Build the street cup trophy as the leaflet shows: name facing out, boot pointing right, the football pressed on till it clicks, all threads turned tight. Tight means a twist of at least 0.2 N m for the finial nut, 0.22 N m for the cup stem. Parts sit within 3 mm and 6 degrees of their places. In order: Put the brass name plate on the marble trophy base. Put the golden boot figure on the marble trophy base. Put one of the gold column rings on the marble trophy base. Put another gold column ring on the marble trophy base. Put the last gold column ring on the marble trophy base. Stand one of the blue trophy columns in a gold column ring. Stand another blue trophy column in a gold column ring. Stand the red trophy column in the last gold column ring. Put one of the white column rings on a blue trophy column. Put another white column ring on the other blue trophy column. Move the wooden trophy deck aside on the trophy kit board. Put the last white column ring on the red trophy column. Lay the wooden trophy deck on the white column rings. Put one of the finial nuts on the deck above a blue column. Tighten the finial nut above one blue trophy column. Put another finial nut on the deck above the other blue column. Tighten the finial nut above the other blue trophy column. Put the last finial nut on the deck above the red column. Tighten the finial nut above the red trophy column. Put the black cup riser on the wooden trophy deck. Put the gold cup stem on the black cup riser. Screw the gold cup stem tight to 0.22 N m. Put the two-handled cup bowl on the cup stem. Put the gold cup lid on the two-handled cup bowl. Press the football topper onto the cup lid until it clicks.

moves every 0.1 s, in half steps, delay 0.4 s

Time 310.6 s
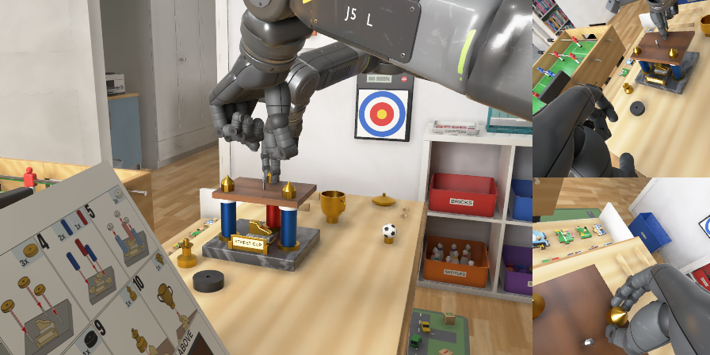C515 R504561487500600500462499593026t515526624i524566625m506568625r490543556l478542551e570498519 L501532395512599508553500415027t516483607i516424608m506456574r490460566l479461560e558507317

R500498498500392500500r500499503l501499504
R502498498500392500500m500501500r500498506l501499506
R502496498500400502500
R500496498498408502500r500499504l500500503
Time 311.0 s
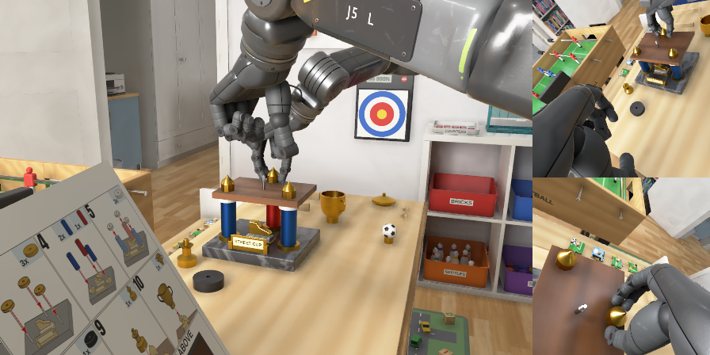C515 R504561487500600501409500542027t515525624i524568625m506568625r490543559l478540552e584502531 L501532395512599508553500415027t516483607i516424608m506456574r490460566l479461560e558507317

R500496498498414500500r500500502l500500502e507508506
R500496498500414500500r500500502
R500496498500414500500
R500496498500408500500e468530487
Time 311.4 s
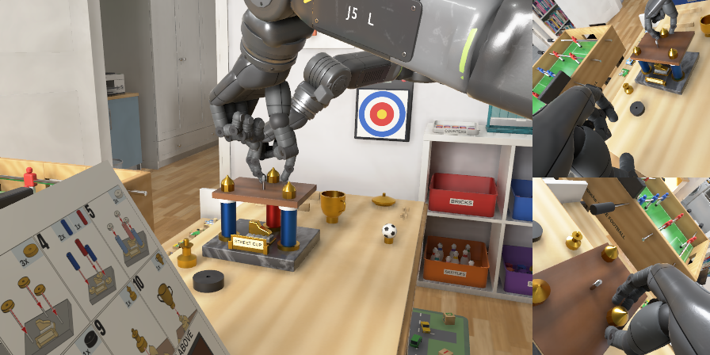C515 R505561487500600501403500476028t515525624i524569625m506569625r490541564l478539558e593506537 L501532395512599508553500415027t516483607i516424608m506456574r490460566l479461560e558507317

R502498498500400500500
R505500497500392500500
R503496497500390500500
R503496497500388500500
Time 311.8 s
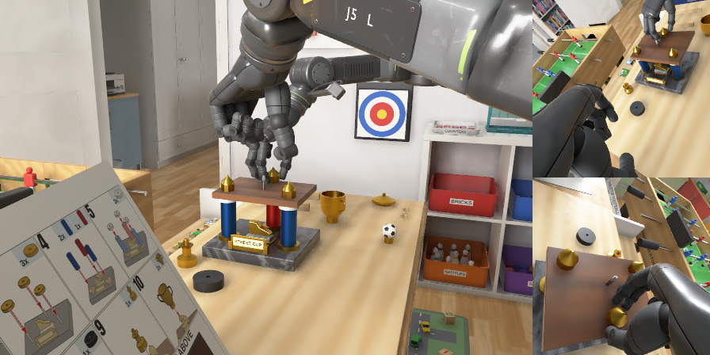C515 R504560487500600501432501427028t515525624i524569625m506569625r490541566l478539559e590509536 L501532395512599508553500415027t516483607i516424608m506456574r490460566l479461560e558507317

R503498497500388500500e408502425
R505498497500388500500
R504498499502388500500e415488410
R504496499502414500500
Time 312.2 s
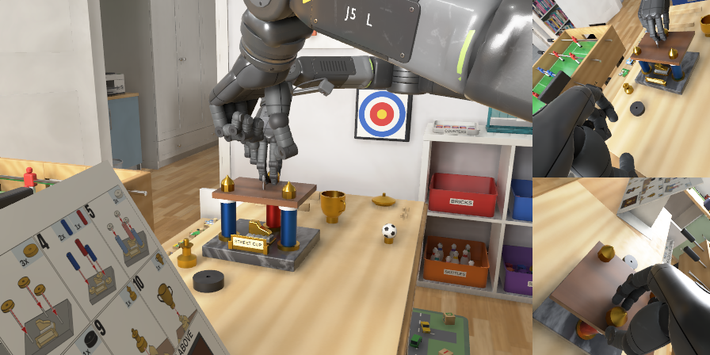C515 R504561487500600501488501401028t515525624i524569625m506569625r490541566l478539559e577512528 L501532395512599508553500415027t516483607i516424608m506456574r490460566l479461560e558507317

R502494498502454500500
hold
hold
hold
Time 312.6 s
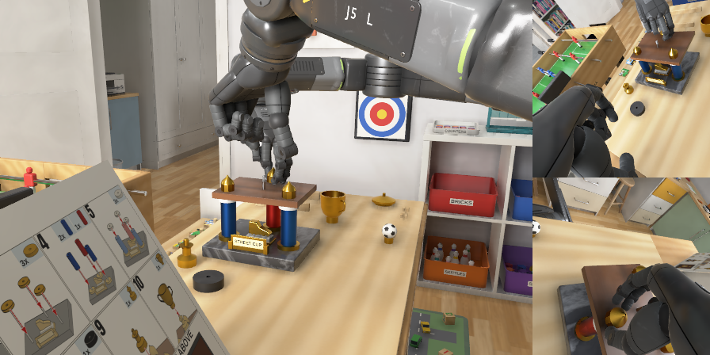C515 R505561487499600499562500422029t515525624i524569625m506569625r490541566l478539559e562511513 L501532395512599508553500415027t516483607i516424608m506456574r490460566l479461560e558507317

hold
Ri500499500
R500498500502502498500t500505500i500495500m500495500
R500498500502504498500
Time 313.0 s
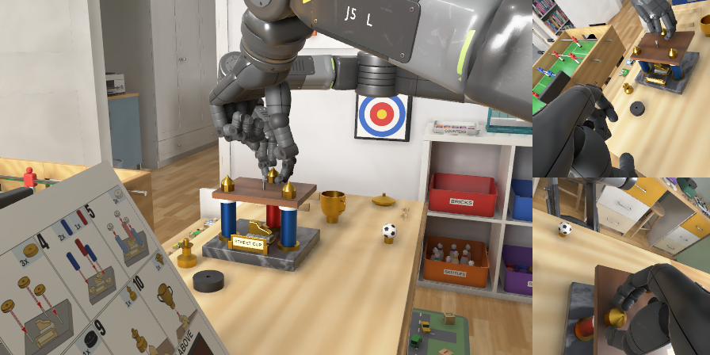C515 R505560487499600500567500426029t515525624i524569625m506569625r490541566l478539559e561511512 L501532395512599508553500415027t516483607i516424608m506456574r490460566l479461560e558507317

R502498500502506500500i500494500m500495500
R502498498500508500500t500499500i500495500m500495500
R502498498500508500500t500509498i499495499m500496499r500500499l501500499
R502498498500516500500t502519494i498492497m500493496r500500497l501500497
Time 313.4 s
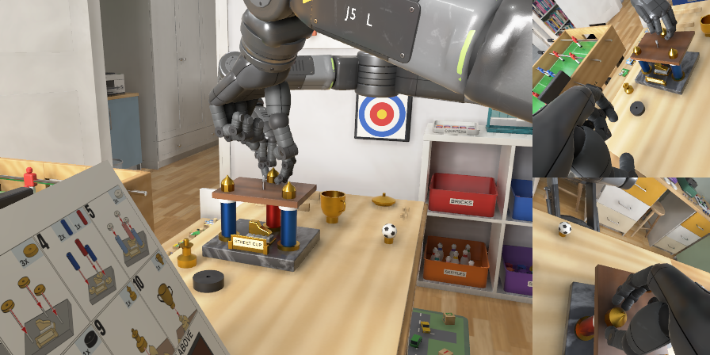C515 R504560487500600500566500425024t515527624i524566626m506567625r490541566l478539559e560511511 L501532395512599508553500415027t516483607i516424608m506456574r490460566l479461560e558507317

R502498498502548502500t503527490i498488495m500490495
R502498498500586502500r500500497e559500568
R502496498500610502500t503526491i498486496m500489496r500500497l501500498
R502496498500614502500t503523492i498488496m499490496l501501498
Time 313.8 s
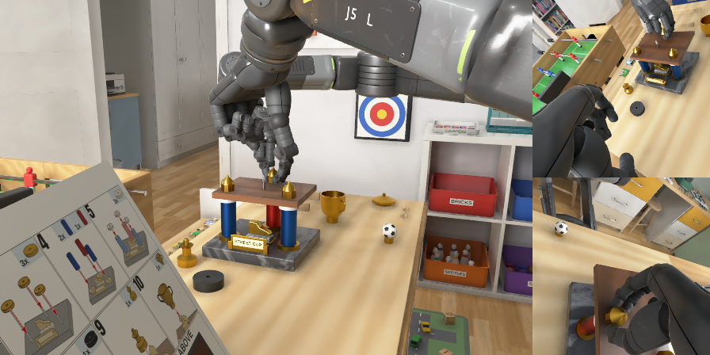C515 R504561487500600501562500422018t515529624i524563626m506562625r490541566l479539559e562511512 L501532395512599508553500415027t516483607i516424608m506456574r490460566l479461560e558507317

R500498498500616502500t504525490i497487495m499488495r500500497l500501498e587494568
R500498498500614502500r500500497l500500498
R500496498500608502500t503522492i497488496m500491496l500500498
R500496498500600502500r500501497l500501498
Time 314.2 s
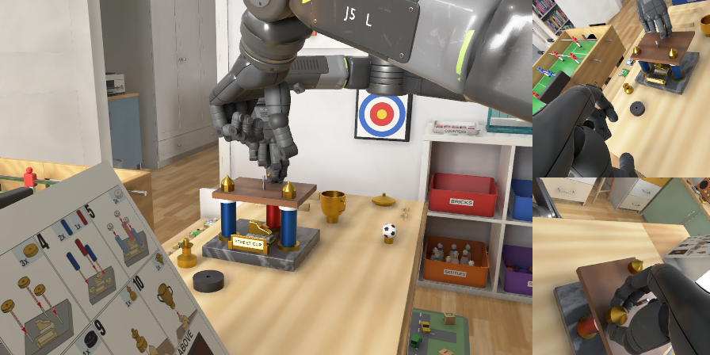C515 R504561487500600501511501401016t514531624i524562625m506562625r490540562l479539556e575511527 L501532396512599508553500415027t516483607i516424608m506456574r490460566l479461560e558507317

R500496498500596502500t503525490i498486495m500489495l500501498
R498496498500592502500e526484512
R498496498500590502500r500501499l500501499
R498496498500590502500t503525491
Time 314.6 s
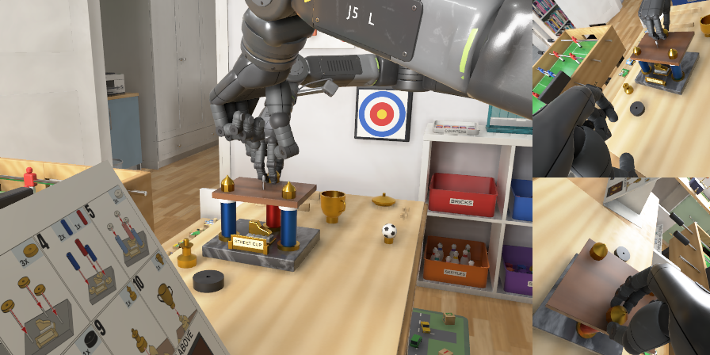C515 R504561488500600502441502419016t515531624i524563625m505562625r490540559l479540553e590510536 L501532395512599508553500415027t516483607i516424608m506456574r490460566l479461560e558507317

R498496498500592502500
R498496500500598500500m500490496r499501499
R500496500500606500500
R500496500502614500500
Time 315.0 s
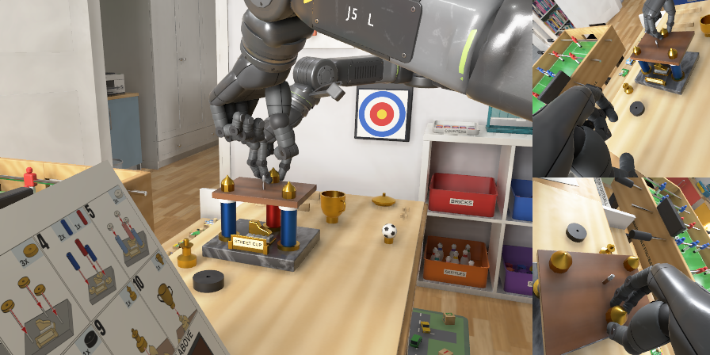C515 R505561487500600501406500467015t515531624i525562625m505561624r490542557l478541551e593507537 L501532395512599508553500415027t516483607i516424608m506456574r490460566l479461560e558507317

R500496500502616500500e418476443
R500496502502618500500
R500496502502618500500
R500496502502618500500t505526490i497488496e421490423
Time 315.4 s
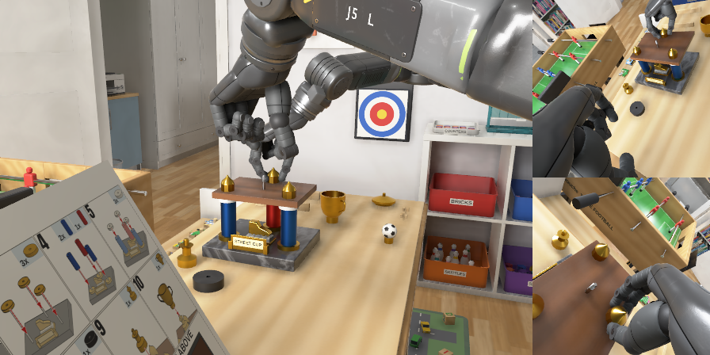C515 R505561487500600500409500541015t515531624i525562625m505561625r490542556l478542551e584505532 L501532395512599508553500415027t516483607i516424608m506456574r490460566l479461560e558507317

R502498500502616498500e428482419
R502496500502594498500e448474431
R502496500502554498500
hold
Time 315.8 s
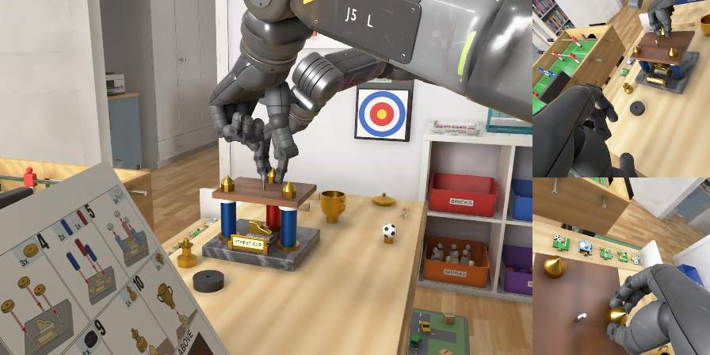C515 R504561487499600500463500593016t514530624i525561625m505561625r490542556l478542551e569502520 L501532395512599508553500415027t516483607i516424608m506456574r490460566l479461560e558507317

hold
hold
R502496502500498498500t504520494i498490497m500492497
R502496502500496498500t501507498i499497499m500497499
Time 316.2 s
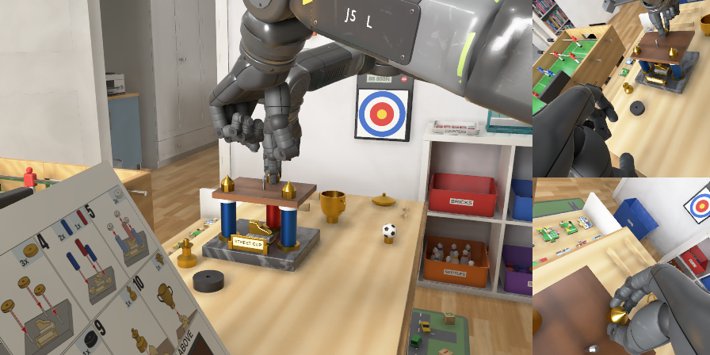C515 R504561487500600501504499600015t514531624i524562625m505561625r490542556l478542551e563499511 L501532395512599508553500415027t516483607i516424608m506456574r490460566l479461560e558507317

R502496502500494498500t500499500i500501500m500501500
R502496502500490500500t500499500m500502500
R502498500500480500500t500499500i500502500m500502500
R502498500500464498500t500499500i500503500m500503500
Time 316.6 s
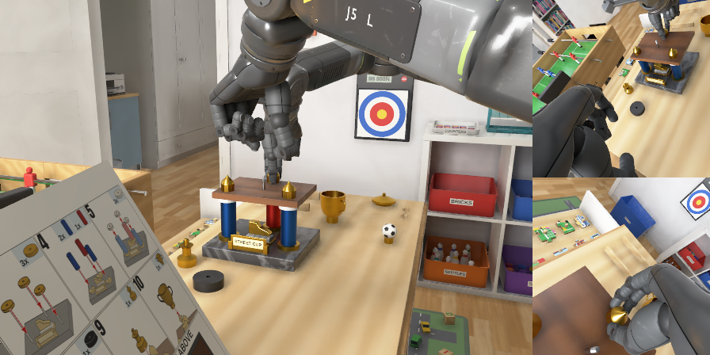C515 R504561487500600501503499600016t515530624i524562625m505561625r490542556l478542551e563499511 L501532395512599508553500415027t516483607i516424608m506456574r490460566l479461560e558507317

R502498500500434498500t500497500i500505500m500505500r500499501l500499501e533492536
R502498500498408498500m501505500r501497503l500500503
R504498499498392498500t500497500i500503500r500498506l500499504
R504498499500390498500l501497504e573516569
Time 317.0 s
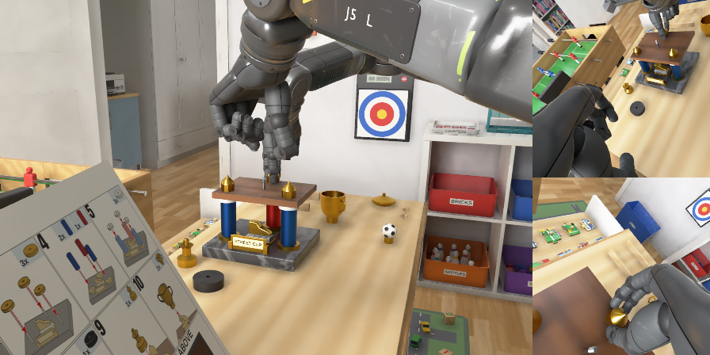C515 R504561488499600501493499600021t515527624i524563625m505564625r490542556l478542551e565499514 L501532395512599508553500415027t516483607i516424608m506456574r490460566l479461560e558507317

R502498498500390500500t501500500r500500503l501498505
R500498498500388500500r500500502
R501498496500390500500t500501500r500500502e569526550
R501496496498392500500t500501500r500500502l500500502
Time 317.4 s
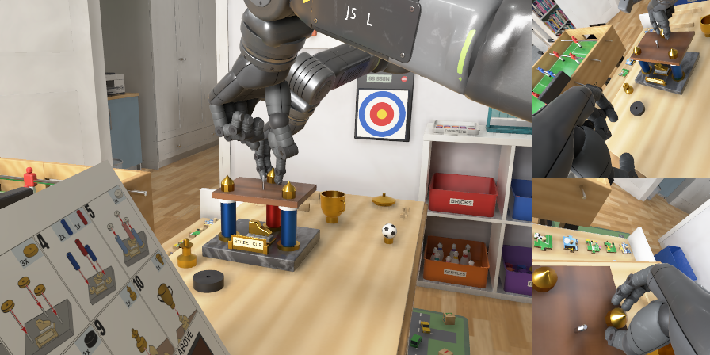C515 R504561488501600501430500572030t514524624i524568625m506569625r490540561l478540555e577499526 L501532395512599508553500415027t516483607i516424608m506456574r490460566l479461560e558507317

R502496498498402500500r500500502
R502498500498408500500r500500502
R500498498498414500500
R500496498498414500500
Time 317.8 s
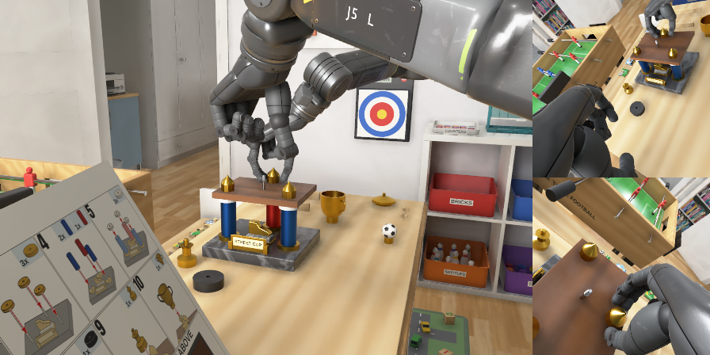C515 R504561487501600502401500515029t515524624i524568625m506569625r490540564l479539558e590504535 L501532395512599508553500415027t516483607i516424608m506456574r490460566l479461560e558507317

R500496498500414500500
R502496498500408500500
R503496497500404500500
R503496497500398500500e434506463
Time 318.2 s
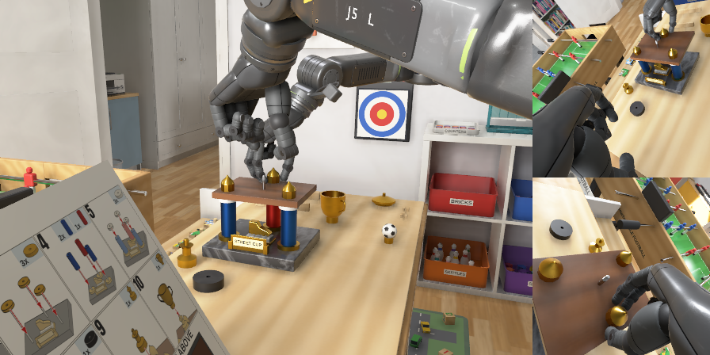C515 R504561487501600501410501456029t515525624i524568625m506569625r490540566l478539560e593507537 L501532395512599508553500415027t516483607i516424608m506456574r490460566l479461560e558507317

R503498497500392500500
R503498497498388500500
R503496497498386500500e410504425
R503496497500386500500
